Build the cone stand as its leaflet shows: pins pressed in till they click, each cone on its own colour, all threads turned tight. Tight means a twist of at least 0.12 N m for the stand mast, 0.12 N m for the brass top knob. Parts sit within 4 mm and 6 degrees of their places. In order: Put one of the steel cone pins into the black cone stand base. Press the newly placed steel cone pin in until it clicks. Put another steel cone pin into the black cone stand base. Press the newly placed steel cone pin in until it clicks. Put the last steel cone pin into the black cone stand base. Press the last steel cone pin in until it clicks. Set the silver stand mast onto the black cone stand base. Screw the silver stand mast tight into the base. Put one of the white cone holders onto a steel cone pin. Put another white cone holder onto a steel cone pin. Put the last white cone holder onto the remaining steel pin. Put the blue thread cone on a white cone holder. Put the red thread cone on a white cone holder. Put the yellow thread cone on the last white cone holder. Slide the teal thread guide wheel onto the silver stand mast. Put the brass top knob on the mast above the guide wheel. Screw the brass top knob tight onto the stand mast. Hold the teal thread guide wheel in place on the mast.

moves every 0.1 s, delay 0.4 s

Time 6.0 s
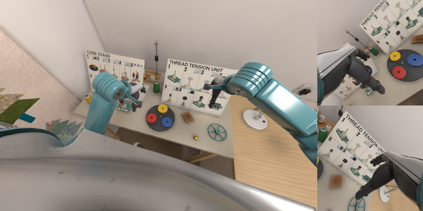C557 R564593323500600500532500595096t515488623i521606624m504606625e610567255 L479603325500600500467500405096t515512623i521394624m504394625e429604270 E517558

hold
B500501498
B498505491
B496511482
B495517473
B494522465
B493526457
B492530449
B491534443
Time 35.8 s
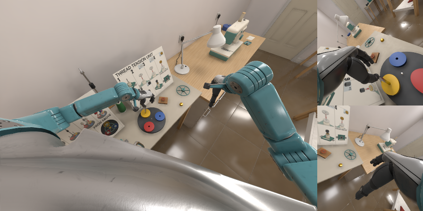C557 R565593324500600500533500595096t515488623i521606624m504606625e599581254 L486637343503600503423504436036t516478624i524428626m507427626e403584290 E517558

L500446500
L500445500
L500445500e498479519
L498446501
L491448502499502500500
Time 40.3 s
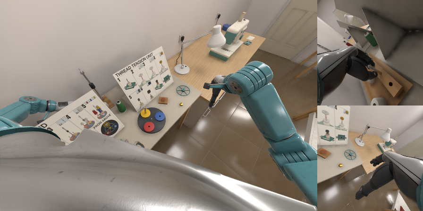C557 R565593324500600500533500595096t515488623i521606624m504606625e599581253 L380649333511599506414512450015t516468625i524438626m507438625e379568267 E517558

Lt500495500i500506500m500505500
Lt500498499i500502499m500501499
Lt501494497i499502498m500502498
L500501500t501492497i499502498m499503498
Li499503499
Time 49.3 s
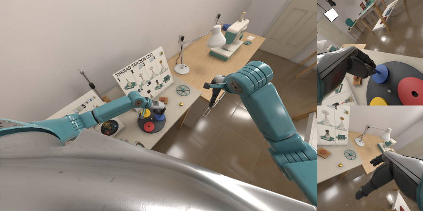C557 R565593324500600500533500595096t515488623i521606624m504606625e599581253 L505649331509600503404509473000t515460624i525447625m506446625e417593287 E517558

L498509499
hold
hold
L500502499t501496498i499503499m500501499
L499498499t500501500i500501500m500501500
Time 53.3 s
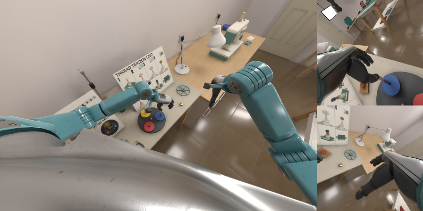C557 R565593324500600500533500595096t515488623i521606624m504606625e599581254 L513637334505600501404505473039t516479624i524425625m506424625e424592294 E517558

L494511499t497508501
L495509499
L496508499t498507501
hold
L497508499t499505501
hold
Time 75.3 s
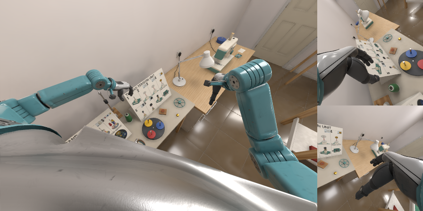C557 R566593327500600500533500595096t515488623i521606624m504606625e588588254 L451628352496600494438493422044t515483625i524424626m507424626e387568287 E517558

L451496519500494500500
L451496519500494500500
L450497519501494500500
L451499517502494500500
L455506512506495498500
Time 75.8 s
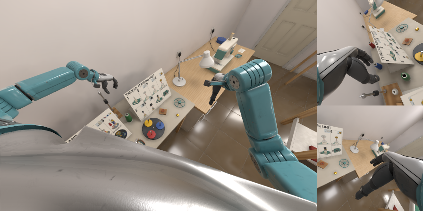C557 R566593327500600500533500595096t515488623i521606624m504606625e589588254 L423625366496600492452491413044t515483625i524424626m507424626e381558287 E517558

L462512506510495497500
L474516502509496498500
L487518500506498499500
L496520500
L499520500
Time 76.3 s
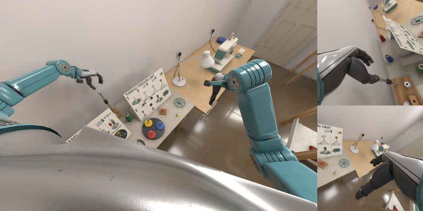C557 R566593327500600500533500595096t515488623i521606624m504606625e588588254 L399627374501600500461500408044t515483625i524424626m507423626e380557285 E517558

L501513500
L501505500
hold
L500500500
hold
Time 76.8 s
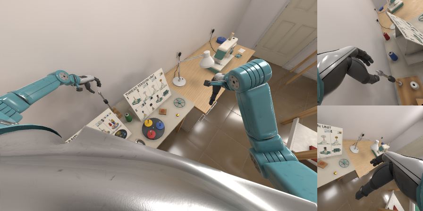C557 R566593327500600500533500595096t515488623i521606624m504606625e588588254 L396636375502600505463505407044t515483625i524424626m507424626e383564284 E517558

hold
L499511501t500493500i500505500m500506500
L499523501
L500528500i500505500
L500524500t500494500i500506500m500506500
L500514500t500494500i500506500m500506500
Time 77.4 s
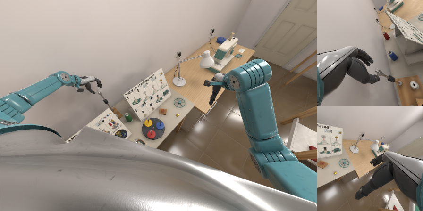C557 R566593327500600500533500595096t515488623i521606624m504606625e588588254 L395638375501600505463505407042t515482625i524424626m507424626e384565285 E517558

L500505500t500494500i500506500m500506500
Lt500494500i500506500m500506500
Lt500494500i500506500m500506500
Lt500493500i500506500m500506500
Lt500498499i500506499m500506499
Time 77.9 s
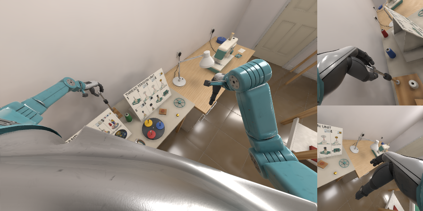C557 R566593327500600500533500595096t515488623i521606624m504606625e588588254 L396648375502600505463505407023t515472625i524434626m507434626e389572286 E517558

Lt500493498i500503499m500503499
Lt501485495i499505498m499506497
Lt502477492i498507497m499508496
Lt502476491i498510496m499510495
hold
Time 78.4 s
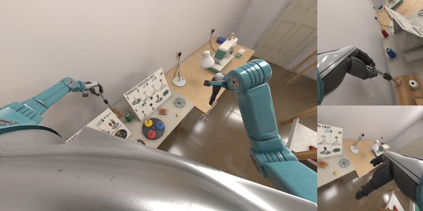C557 R566593327500600500533500595096t515488623i521606624m504606625e588588254 L395648375502600505463505407014t515469626i524440626m507440626e389572286 E517558

Li498511496
Lt503478492
hold
hold
hold
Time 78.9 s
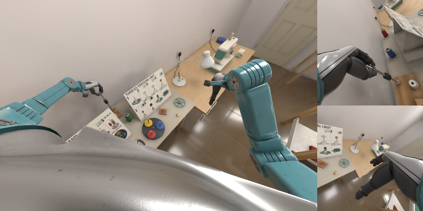C557 R566593327500600500533500595096t515488623i521606624m504606625e588588254 L396648375502600505463505407011t515466624i524440625m506440625e389572286 E517558

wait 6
L500496500
L500492500
L500485500
L501478500
L505471501
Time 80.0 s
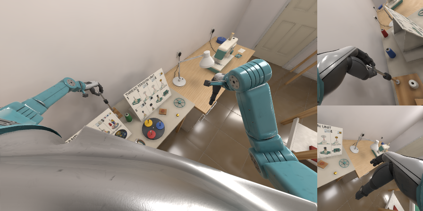C557 R566593327500600500533500595096t515488623i521606624m504606625e589588254 L396648375502600505463505407011t515466625i524440625m506440625e389572286 E517558

L510468501500499499500
L519468503
L527470504500499500500
L537472503500498500500
L544475500500497499500
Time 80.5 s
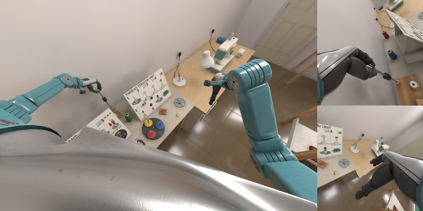C557 R566593327500600500533500595096t515488623i521606624m504606625e589588254 L396639375501600505463505407011t515466625i524440625m506440625e384566285 E517558

L548479494499496499500
L549482487499495499500
L547485478500493499500
L543487470500492500500
L541490465500491500500
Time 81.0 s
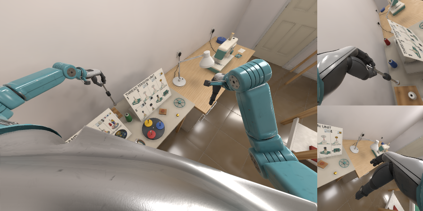C557 R566593327500600500533500595096t515488623i521606624m504606625e588588254 L415622375501600505467505406011t515466625i524440625m506440625e381557285 E517558

L541494462500491499500
L543497464500491499500
L545499467499492500500
L547500471499492500500
L550501473500493500500
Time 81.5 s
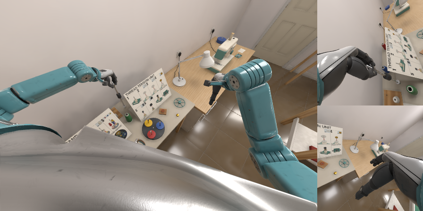C557 R566593327500600500533500595096t515488623i521606624m504606625e589588254 L438615361501600505480505402011t516466625i524440625m506440625e381562283 E517558

L552503475500493500500
L552504477500494500500e550536512
L551506479500494500500e550531510
L548510480499494500500
L541519482499495500500
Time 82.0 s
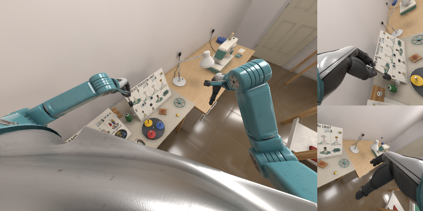C557 R566593327500600500533500595096t515488623i521606624m504606625e589588254 L463615343500600505495505400011t516466625i524440625m506440625e399583285 E517558

L532527486500497500500
L521534490500498500500
L512537494
L505534497e502504492
L501527499e499501495
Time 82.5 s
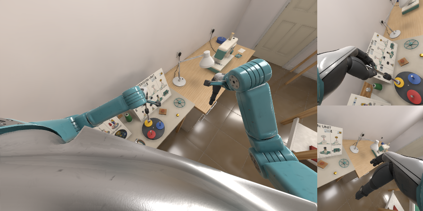C557 R566593327500600500533500595096t515488623i521606624m504606625e588588254 L487622332500600505506505400011t516466625i524440625m506440625e422597285 E517558

L500519500e499501496
L500511500e500501497
L500505500e500500499
L499501500500499500500
hold
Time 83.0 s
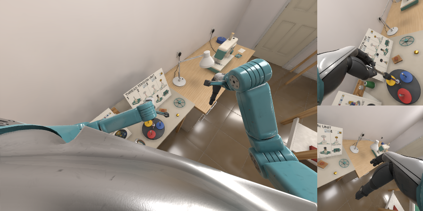C557 R566593327500600500533500595096t515488623i521606624m504606625e589588254 L492638330499600505507505400011t516466625i524440625m506440625e424599281 E517558

hold
hold
L500501499
L499503499
L499504499
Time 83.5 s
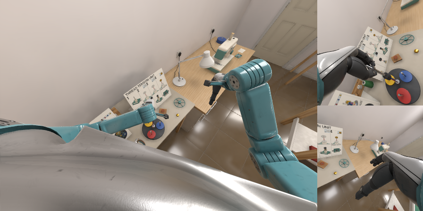C557 R566593327500600500533500595096t515488623i521606624m504606625e589588254 L492641330500600505508505400011t516466625i524440625m506440625e424599280 E517558

L498503499
hold
hold
hold
L501500499
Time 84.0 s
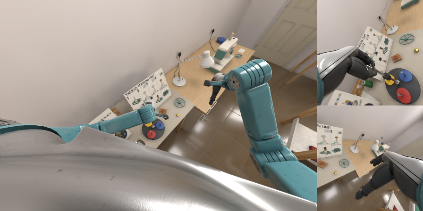C557 R566593327500600500533500595096t515488623i521606624m504606625e588588254 L491642330500600505508505400011t516466625i524440625m506440625e423600280 E517558

L501501499
L501501499
L502501499
hold
hold
